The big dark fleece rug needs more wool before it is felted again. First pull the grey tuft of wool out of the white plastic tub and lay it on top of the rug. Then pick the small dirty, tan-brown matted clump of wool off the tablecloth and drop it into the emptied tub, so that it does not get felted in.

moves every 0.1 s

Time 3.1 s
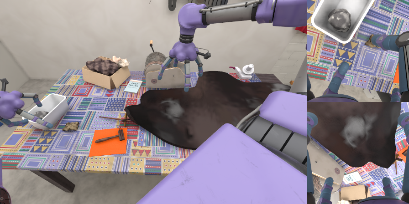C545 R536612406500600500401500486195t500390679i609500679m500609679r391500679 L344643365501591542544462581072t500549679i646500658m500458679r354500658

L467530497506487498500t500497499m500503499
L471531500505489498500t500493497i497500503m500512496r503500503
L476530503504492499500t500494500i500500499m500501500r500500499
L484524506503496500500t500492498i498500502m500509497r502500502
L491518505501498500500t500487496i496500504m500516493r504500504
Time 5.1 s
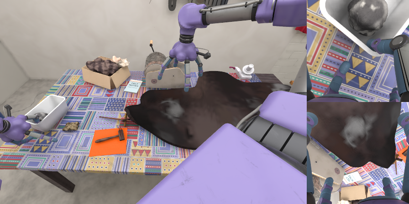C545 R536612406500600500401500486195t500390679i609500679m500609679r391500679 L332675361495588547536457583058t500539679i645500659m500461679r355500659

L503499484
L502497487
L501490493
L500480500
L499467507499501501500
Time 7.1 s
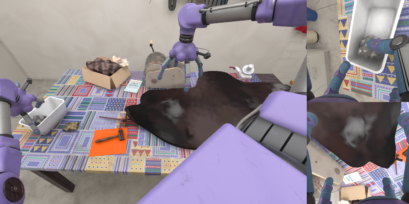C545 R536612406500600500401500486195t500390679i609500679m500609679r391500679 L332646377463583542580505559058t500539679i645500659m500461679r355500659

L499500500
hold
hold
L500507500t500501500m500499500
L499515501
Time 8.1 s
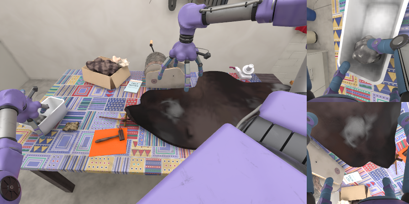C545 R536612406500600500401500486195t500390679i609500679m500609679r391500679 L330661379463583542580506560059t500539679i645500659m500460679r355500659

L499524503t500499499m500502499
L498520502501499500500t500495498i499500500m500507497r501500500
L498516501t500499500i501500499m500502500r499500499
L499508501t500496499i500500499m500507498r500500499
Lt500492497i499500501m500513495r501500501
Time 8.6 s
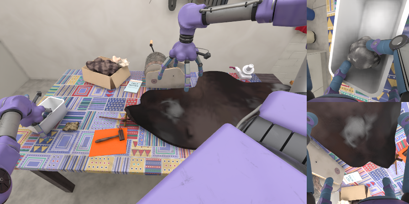C545 R536612406500600500401500486195t500390679i609500679m500609679r391500679 L330669380462582542579505561050t500536678i642500661m500466678r358500661

Lt500489495i494500505m500516493r506500505
Lt500490496i493500506m500514494r507500506
Lt500491497i492500506m500511495r508500506
Li493500505m500509497r507500505
Lt500494498i495500503m500508497r505500503
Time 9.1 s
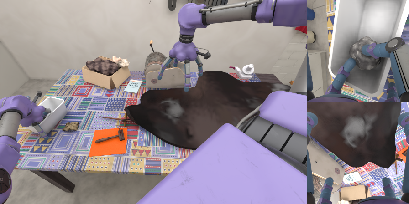C545 R536612406500600500401500486195t500390679i609500679m500609679r391500679 L330669380463582542579505560022t500524674i632500669m500482672r368500669

Lt500495499i496500503m500507498r504500503
Lt500495499i496500503m499506498r504500503
Lt500495499i495500503m499506498r505500503
Lt500494498i499500500m499507497r501500500
Lt500494498m500507497
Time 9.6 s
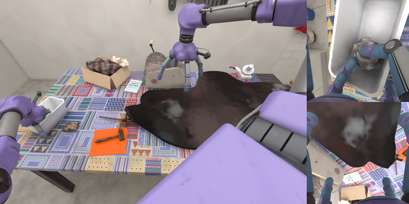C545 R536612406500600500401500486195t500390679i609500679m500609679r391500679 L330669380463582542579505560014t500519674i626500672m500486671r374500672

Li499500501m500507497r501500501
Lt500495498i495500503r505500503
Li495500503m500506498r505500503
Lt500496499i501500499r499500499
Li500500499m500504499r500500499
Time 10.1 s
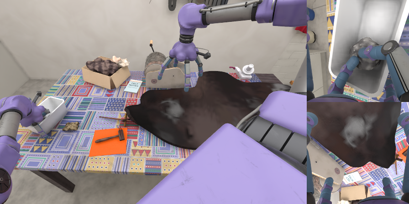C545 R536612406500600500401500486195t500390679i609500679m500609679r391500679 L330669380463582542579505560004t500515672i624500674m500491670r376500674

Lt500496499i499500500m500504498r501500500
Lt500496499i496500502m500505498r503500502
Lt500495499i495500503m500506498r505500502
Lt500494498i495500502m499506498r504500502
Lt500494498i497500501m499507497r502500501
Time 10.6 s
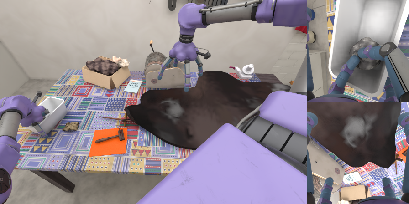C545 R536612406500600500401500486195t500390679i609500679m500609679r391500679 L330669380463582542579505560001t500513674i618500676m500492671r381500676

Lt500493497m499508496r503500501
Li498500501
Lm500509496r502500501
Lt500493496m500509495r501500500
hold
Lm500509494
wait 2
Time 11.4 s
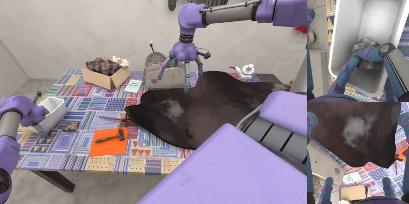C545 R536612406500600500401500486195t500390679i609500679m500609679r391500679 L330669380463582542579505560001t500513675i616500677m500492672r384500677

R497501497500501504500t500511500i490500500m500490500r510500500 L501491499
R493503495499503507500t500512500i488500500m500488500r512500500 L501480498
R490504494499503510500t500511500i489500500m500489500r511500500 L503465498
R486504494499504511500t500507499i490500499m500490499r510500499 L502455497
R482505494498504512500t500505500i489500500m500489500r511500500 L504448496
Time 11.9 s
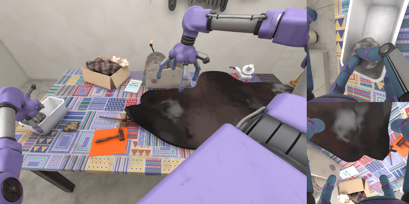C545 R530613404485599499402485492168t500405679i593500679m500593679r407500679 L331653378462582543580505560001t500513675i616500677m500492673r384500677

R480506495497504512500t500505500i489500500m500489500r511500500 L506447498500501499500
R478507496497505512500t500506500i488500500m500488500r512500500 L513452503501503497500
R477508496497505512500t500507500i489500500m500489500r511500500 L523459508502505494500
R475510496497505512500t500508500i489500500m500489500r511500500 L535475515503508491500
R473511496496506512500t500509500i488500500m500488500r512500500 L542491520504510489500
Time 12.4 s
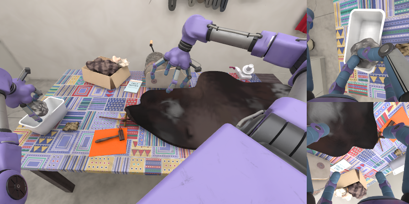C545 R517617401464593496407464502142t500415679i577500679m500577679r423500679 L343634382475584548585495553001t500513675i616500677m500492673r384500677

R472510496496506512500t500509500i488500500m500488500r512500500 L548502522504511487500
R472508497496506512500t500509500i490500500m500490500r510500500 L550505521504511487500
R469505499495505512500t500509500i495500500m500495500r505500500 L549505519505512487500
R467504500495505512500t500509500i497500500m500497500r503500500 L550505518505512487500
R466503501495505512500t500499500 L550502517505512486500
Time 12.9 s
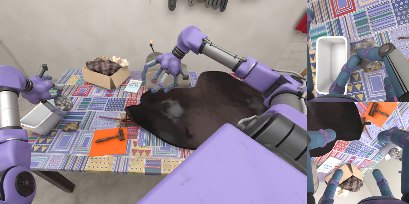C545 R501620400445583492417446515117t500429679i566500679m500566679r434500679 L370636393504582557590472534001t500513675i616500677m500492673r384500677

R466502501495505511500t500504500i490500499m500490499r510500499 L551500515505512486500
R464501502495505511500t500504500i499500500m500499500r501500500 L551497513506512486500
R463501503495505510500t500505500 L552496512505512486500
R463499504495505509500t500501500i503500500m500503500r497500500 L551494509505513486500
R462499504495504509500t500503500i502500500m500502500r498500500 L550492508505513485500
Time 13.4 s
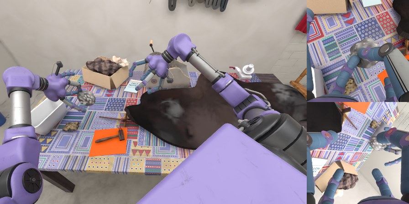C545 R481620401430570490430434527112t500432679i564500679m500564679r436500679 L398634399535572560585449511001t500513675i616500677m500492673r384500677

R462498505495504509500 L549491506506513485500
R462498505495504508500 L548488504506512486500
R463497505496504507500 L545488501505512486500
R465497504496503506500 L541488500504511487500
R468497504496503505500 L531490499503509490500
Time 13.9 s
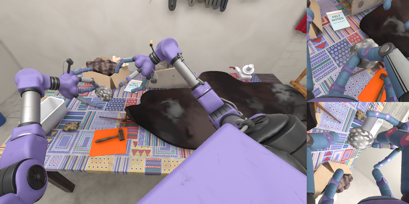C545 R462618403421560488441429537109t500435679i564500679m500564679r436500679 L422627401562555556571430490001t500513675i616500677m500492673r384500677

R472497504497502504500 L521493499503507493500
R482498502498501502500 L510496499
R493499500
R500500500500501500500 L501499500500500499500
hold
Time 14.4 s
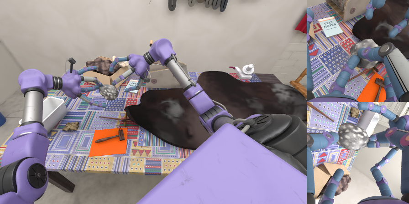C545 R456617404419557488443428540109t500435679i564500679m500564679r436500679 L426625400567551554567427485001t500513675i616500677m500492673r384500677

L499500500
hold
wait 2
R496508499499500500500
R490517498
R482524496498501499500
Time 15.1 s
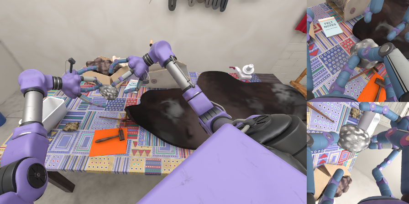C545 R454621404419557488443428541109t500435679i564500679m500564679r436500679 L426625400567550554567427485001t500513675i616500677m500492673r384500677

R477527495498501499500i499500500m500499500r501500500
R474525495498501499500t500504499i495500499m500495499r506500499
R475522496t500505500i495500500m500495500r505500500
R479516497t500505500i495500500m500495500r505500500
R484511497t500500501i500500501m500500501r500500501
